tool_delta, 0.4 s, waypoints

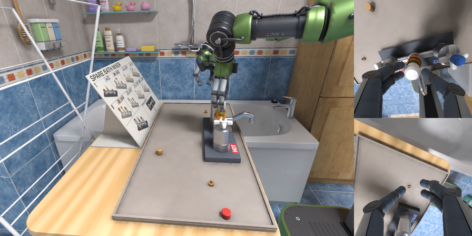R 129 262 950, 0 100 0, 93 0 37, 29, tips 0 -24 146, 12 23 147, -12 23 146. L 146 249 646, -4 100 -8, 44 8 90, 35, tips 0 26 145, 12 -25 146, -12 -26 147. Base. Camera 406, -1 43 90, 100 3 0

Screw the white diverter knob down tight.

R500500500t500500500i500500500m500500500 L500500500500501511491t500495500i500505500m500505500 B500500500
